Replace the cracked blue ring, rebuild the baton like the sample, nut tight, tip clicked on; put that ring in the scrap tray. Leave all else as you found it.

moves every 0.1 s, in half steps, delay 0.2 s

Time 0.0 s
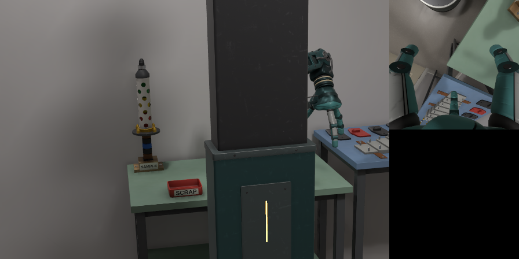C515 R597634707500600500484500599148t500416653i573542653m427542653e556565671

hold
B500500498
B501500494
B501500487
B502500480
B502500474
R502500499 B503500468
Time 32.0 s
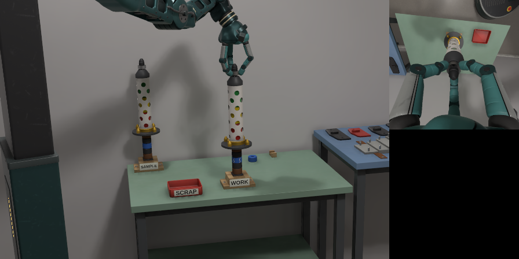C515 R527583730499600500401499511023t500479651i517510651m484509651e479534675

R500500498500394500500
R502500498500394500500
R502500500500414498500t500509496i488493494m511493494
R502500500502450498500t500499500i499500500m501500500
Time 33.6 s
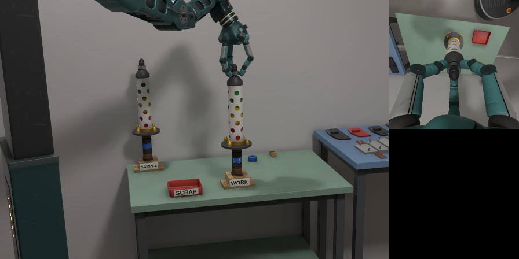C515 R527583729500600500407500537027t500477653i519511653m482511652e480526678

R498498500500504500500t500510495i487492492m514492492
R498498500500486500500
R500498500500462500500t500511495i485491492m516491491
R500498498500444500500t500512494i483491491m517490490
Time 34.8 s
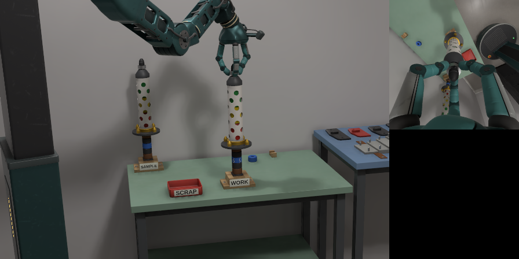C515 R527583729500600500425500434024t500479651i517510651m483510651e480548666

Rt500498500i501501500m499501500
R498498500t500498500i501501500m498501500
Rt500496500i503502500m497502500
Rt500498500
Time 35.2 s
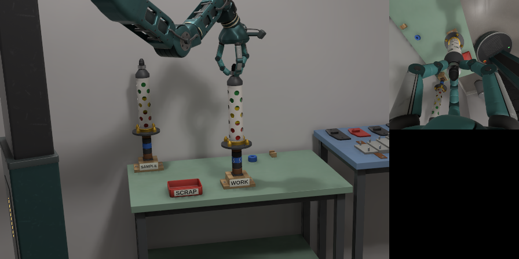C515 R527582730500600500428500430029t500476651i519511652m481511651e481548665

Ri502501499
Ri502501500m499501500
R500500500500502498500t500499500i502501500m498501500
R500500498500508500500t500498501i502501501m498501501
R500500498498532500500i502501501m498501501
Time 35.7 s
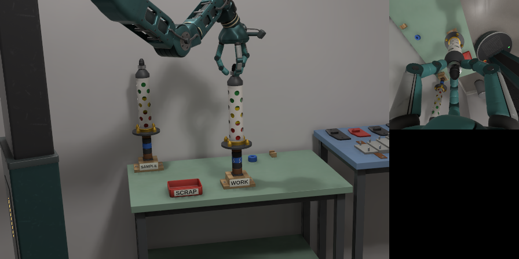C515 R527582730500600500428500430035t500474651i522513651m478513652e481548666

R500500500498566500500t500498501
R498500502500592500500m499501500
R498500502500604500500
R500500500500600498500t500505500i496498500m504498500
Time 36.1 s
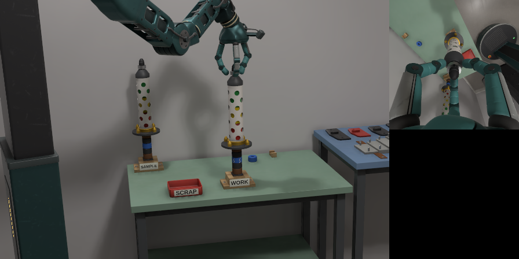C515 R527583729499600500406499466040t500472652i524514652m476514652e479545669

R502498500500584498500
R502500500500572500500t500505500i496498500m504498500
R500498500500556500500t500501500i499499500
R500498500500534500500t500506498i492495497m508495497
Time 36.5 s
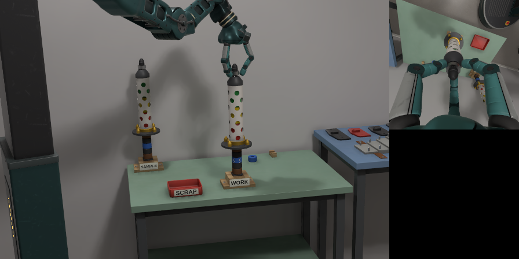C515 R527582729500600500402500522032t500476652i521512652m479512652e479531676

Rt500514494i483490491m517490491
R498500500500498500500t500520490i476486485m524486485
R498500500500476500500t500520490
R500498500500452500500i478487487
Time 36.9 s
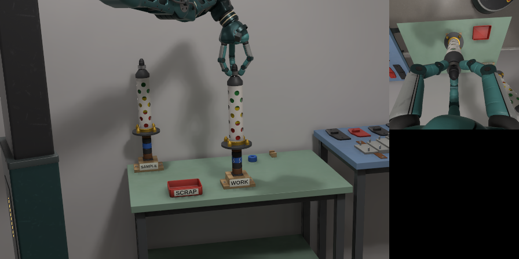C515 R527582730500600500409500542024t500479652i517510651m483510651e480524678

R500498498500434500500
R500500498500418500500
R500500498500402500500t500519491i479488487m521488487
R500500498500396500500
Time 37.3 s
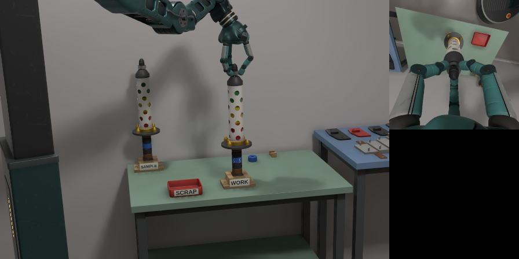C515 R527583730500600500400500498023t500480651i517510651m484509651e478539673

R500500498500398500500t500516492i481489489m518489489
R502500500502424500500t500508497i491495496m509495496
R502500500502458500500t500499500i500500501m500500501
Ri501500500m499500500
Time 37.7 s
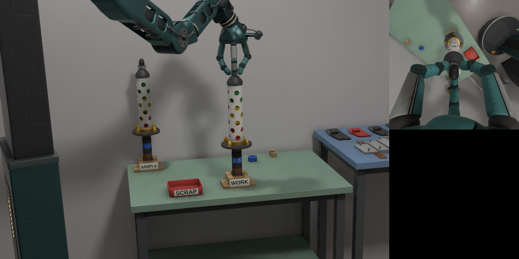C515 R527582729500600500420500439023t500480652i517510651m483510651e480548666

R500500500500506500500t500499499i501501499m499501499
R500500500500538502500t500498499i501501499m499501499
R500500502500572502500t500497500i503502500m497502500
R500500502498596500500t500495501i505503501m495503501
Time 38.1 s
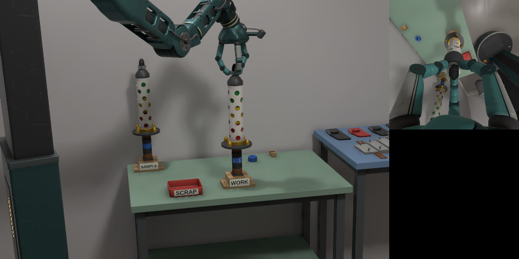C515 R527582729500600500424500435027t500477652i519511651m481511651e480548666

R498500500498606498500t500498501i502501501m498501501
R500498500500598498500t500503501i498499501m502499501
R500498500500580498500
R500500502500568500500t500505500i497498500m503498500
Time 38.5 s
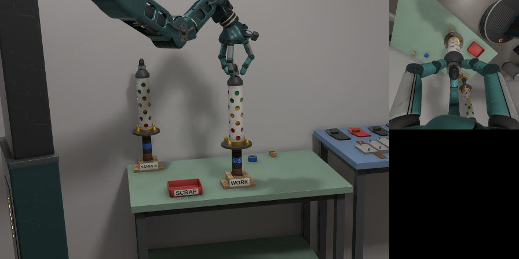C515 R527583729500600500400500497035t500473652i522513652m478513652e479538674

R500500500500552500500t500505498i494497498m505497498
R500498500500532500500t500511495i487492493m513492493
R498500500500510500500t500512494i484491492m515491492
R498498500500494500500
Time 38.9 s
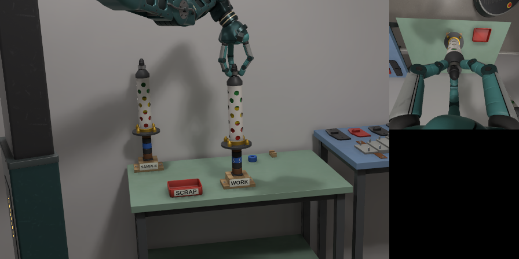C515 R528583729500600500409500542025t500479652i518510652m483510651e480523679

R498498500500470500500t500512494i483490491m516491491
R500498500500446500500t500513494i483490490m518490490
R500498498500430500500i482490490
R500498498500416500500t500514494m519489490
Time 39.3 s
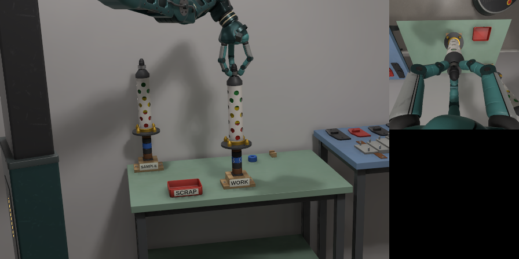C515 R527583730500600500403500524023t500480651i517510651m483510651e479532676

R500498498500402500500i481489489m519489489
R500498498500396500500t500516492i479488487m521488487
R500498498502400500500t500513494i482490490m518490490
R502498500502430500500t500505498i493496497m507496497
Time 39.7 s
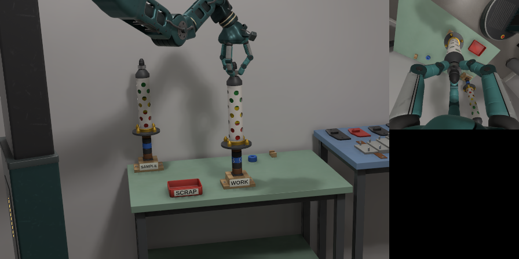C515 R527583730500600499406500467023t500480651i517510651m483510651e479545669

R502498500500464500500t500499500i501500500m499500500
R500498500500492500500t500499500
R498500500500510500500t500498500i501501500m499501500
R498500500500544500500t500498500i501501500m498501500
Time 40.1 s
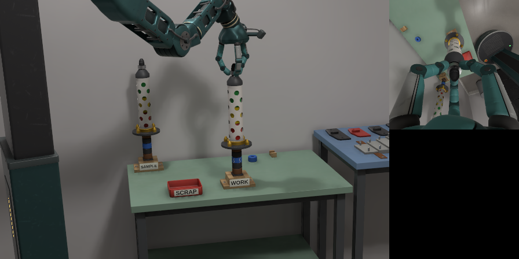C515 R528582730500600500427500431027t500478652i519511652m482511652e481548666

R498500498500578500500t500495500i504502500m496503500
R498500500500600500500i505503500m495503500
R500500502500606500500t500501501i499499501m501500501
R502500502500594500500
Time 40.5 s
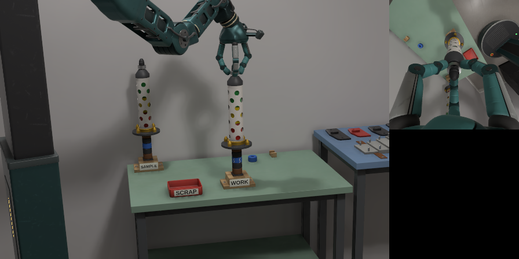C515 R527583729500600500407500464033t500474652i522512652m479512652e479544670

R500500500500578500500t500504500i496498500
R500500500500566500500t500503499i496498498m503498499
R500498500500548500500t500510497i488493495m511494495
R500498498500526500500t500517493i480489489m520489489
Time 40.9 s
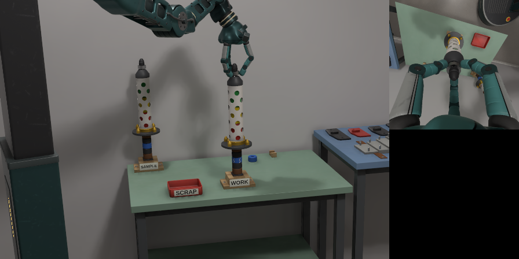C515 R527583730499600500404499527030t500477653i520511653m480511653e480529677

R498498500500506500500t500518491i478487487m521488487
R500498500500490500500t500515492i482490489m517490490
R500498500500466500500t500513494i485491492m514492493
R500498498500444500500t500512494i486492492m513492493
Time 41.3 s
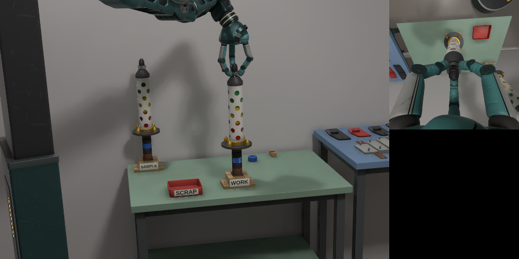C515 R527583730500600500409500541023t500479652i517510651m484509651e480525678

R498498498500428500500
R500498498500412500500t500513494
R500498498500398500500t500514494i484491492m515491492
R502498498500394500500t500515493i483490490m516490491
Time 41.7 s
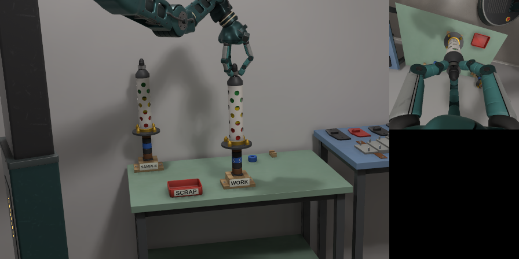C515 R527583730499600500400499500023t500479652i517510651m484509651e478540672

R502498500502406500500t500511495i487492493m512493493
R502498500502438500500t500503499i496498499m504498499
R500498500500470500500t500499500i501500500m499500500
R500500500500496500500t500499500i501501500m499501500
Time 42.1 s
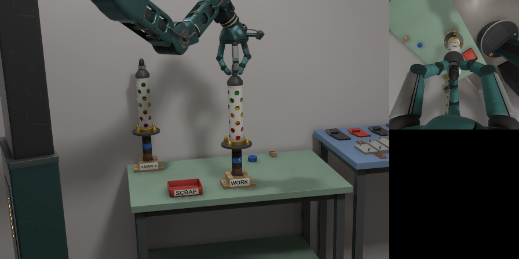C515 R527583730500600500423500436023t500479652i517510651m484509651e481548666

R498500500500516500500t500498499i501501499m498501499
R498500500500552500500t500498500i502501500
R500500500500584500500t500495500i505503500m495503500
R500500500500602500500i505503500m495503501
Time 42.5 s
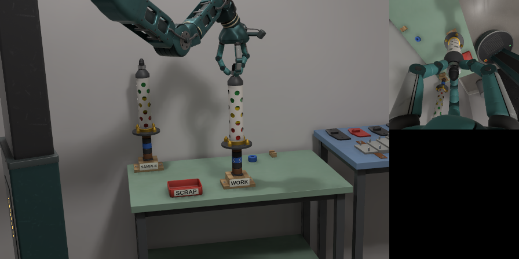C515 R527582730500600500422500438028t500477652i519511652m481511651e480547667

R500500500500604500500t500503501i498499501m500500502
R500500500500592498500t500504501i497498501
R500500500498576498500t500504500
R500498500498562500500t500503499i496498499m504498499
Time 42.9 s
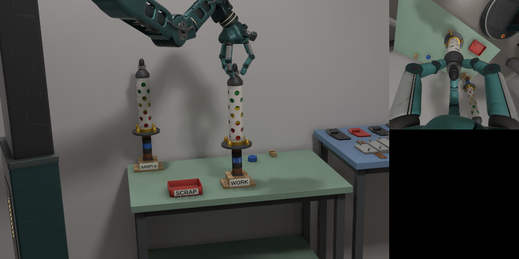C515 R527583730500600501401500511032t500476653i521512653m479512653e479537674

R500498500500542500500t500511496i488493494m513493494
R498500500500522500500t500518492i479488488m521488488
R498500500500504500500
R498500500500486500500t500514493i482490490m516491491
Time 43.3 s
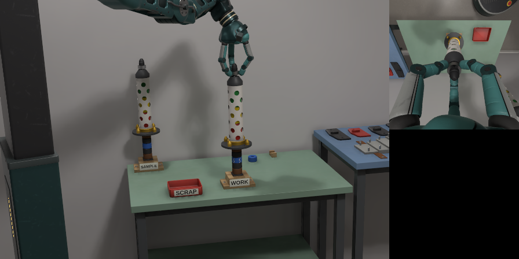C515 R528583729500600500409500541024t500479652i518510652m483510651e480523679

R500500500500460500500t500509496i487493494m511494495
R500498500500440500500i488493494m510494495
R500500498500424500500
R500500498500408502500t500508496m510495495
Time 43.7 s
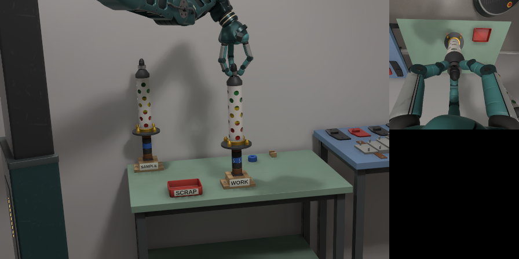C515 R527583730500600500403500525023t500480652i518510652m484510651e479534675

R500500498500398502500
R500500498500396500500t500509496m510494495
R500500498502412498500t500506498i492496497m506497497
R502500500502444500500t500501500i499499500m501499500
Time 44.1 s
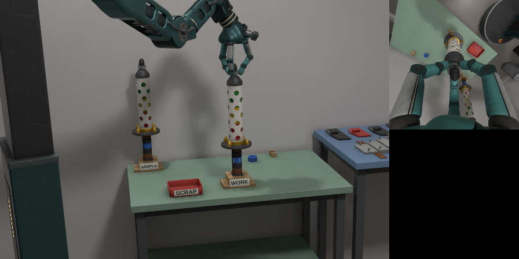C515 R527582730499600499408499460024t500480651i518510652m483510651e479546668

R502500500500474500500t500499500i501500500m499500500
R500500500t500499500i501501500m499501500
R498500500500498500500t500498500i501501500m498501500
R500500500t500498500i502501500m498501500
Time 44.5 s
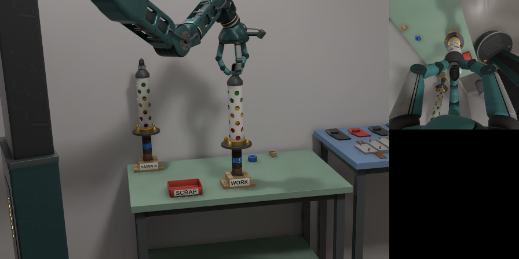C515 R527582730500600500428500430027t500478652i520511652m482510652e481548666

Rt500495500i505503500m495503500
Rm495503500
Rt500496500
Rm497502501
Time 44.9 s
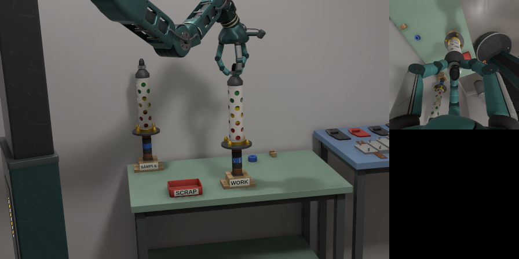C515 R527582730500600500429500430035t500474652i523513652m479512652e481548666

R500500500500506500500
R500500500500512500500
R498500500500540500500
R498500500500576500500
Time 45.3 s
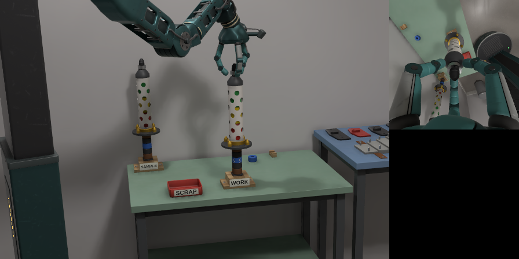C515 R527582729500600500427500432041t500471652i525514652m475514652e481548666

R498500500500598500500
R500500500500606500500t500501500i499499500m502499500
R502498500500596500500t500504500i496498500m505497500
R500498502500580500500
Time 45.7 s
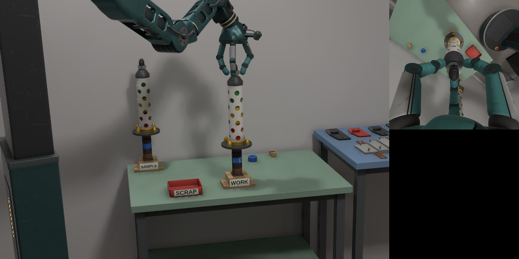C515 R527583729500600500402500480041t500471652i525514652m475514653e479541672

R500500502500568500500t500504500i496498500m505497500
R500500500500548500500t500504500i496498500
R500498498500528498500t500501500i497498499m503498499
R498500498500508500500t500508497i490494495m511494495
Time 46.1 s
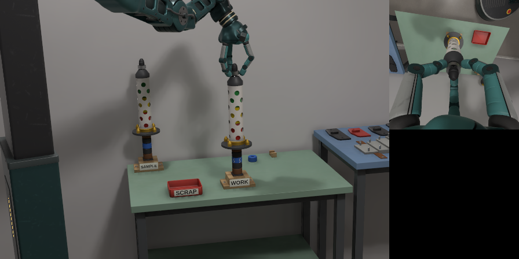C515 R527582730500600500407499536031t500476652i521512652m480511653e480526678

R498500500500492500500t500515493i481489489m520488488
R500500500500468500500t500521490i475486485m525485484
R500500500500446500500
R500500498500430500500i478487486
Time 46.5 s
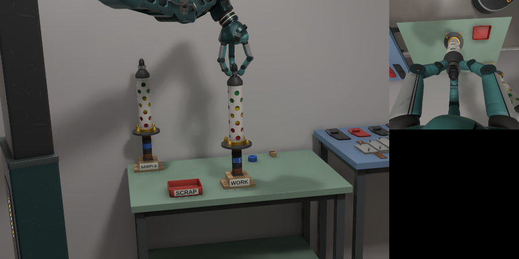C515 R527583730500600500407500538023t500479651i517510651m484509651e479529677

R500500498500412500500m523487485
R500500500500400500500t500519491i479487487m522487486
R502500500500396500500
R502500500500402500500t500514493i484490491m516490490
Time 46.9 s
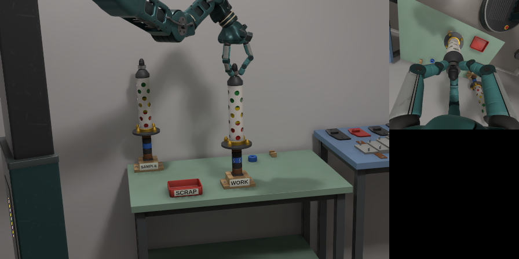C515 R527583730500600500401500483022t500479651i516509651m485509651e479544670

R502500498500434500500t500505498i494497497m506496497
R502500500500468500500t500499500i501500500m499500500
R500500500500494500500t500499500
R500500500500512500500t500498500i501501500m499501500
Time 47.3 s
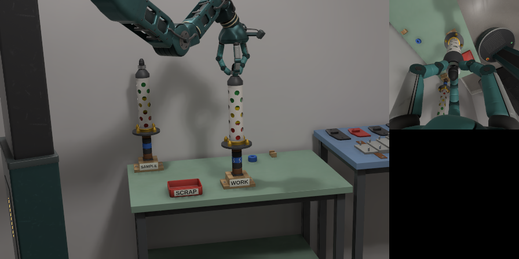C515 R527582729500600500426500433024t500478652i517510651m484509651e481548666

R498500500500548502500t500498500i501501500m499501500
R500500500500582500500t500495500i504502500m495503500
R500500500500600500500i505503500m493504500
R500500502500604500500t500502501i500500501m500500501
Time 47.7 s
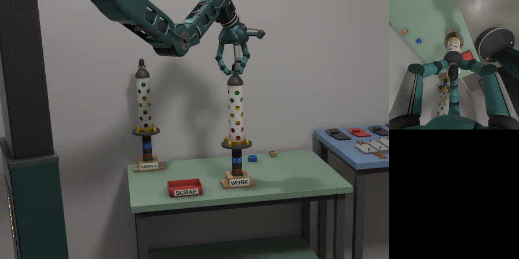C515 R527582729499600500414499449029t500475652i519511651m482511652e479546668

R500500500500592500500
R500498500500578498500t500504500
R500500500498566498500i499500500
R500498500500546500500t500507497i492496497m508495496
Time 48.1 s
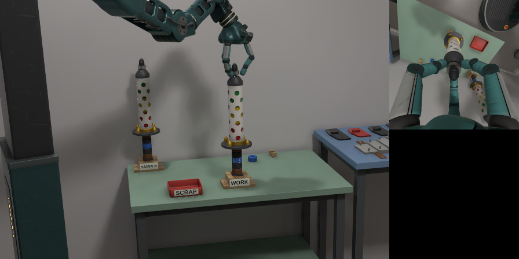C515 R527583729500600500402500522030t500476653i520512652m480511653e479534675

R500498500500524500500t500502500i499499500m501499500
R500502500500504500500t500505498i494496497m507496497
R498500500500488500500t500513495i484491492m516491492
R498502498500464500500t500520490i475486484m525486484
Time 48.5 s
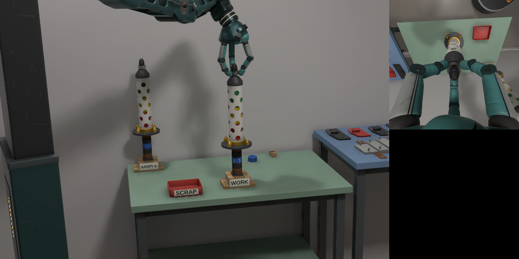C515 R528582730500600500410500543027t500478652i519511652m482510652e480523679

R498500500500442500500i476486485
R500500498500426500500t500516492i479488487m520488487
R500500498500410500500t500515492i480488488m519489488
R500500498500398500500t500514493m519489489
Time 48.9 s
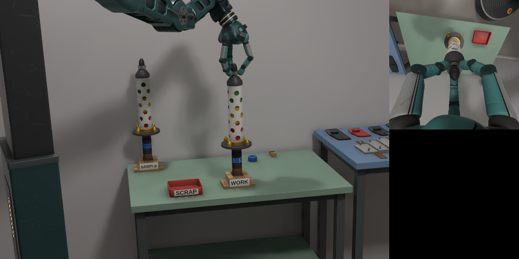C515 R527582730500600500400500507022t500480651i518510651m485509651e478537674

R502500498500394500500t500515493i479488488
R502500500500408500500t500510496i486492493m513493493
R502500500500440500500t500502499i497498499m503498499
R500500500500474500500t500499500i501500500m499500500
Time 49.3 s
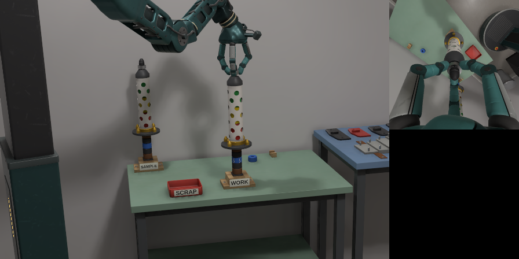C515 R527582729500600500416500446023t500480651i518510651m484509651e480547667

R500500500500498500500t500499500i501501500
R500500500500520500500t500499500i501501500m499501500
R500500500500554500500t500498500i502501500m498501500
R500502500500586500500t500495500i504502500m494504500
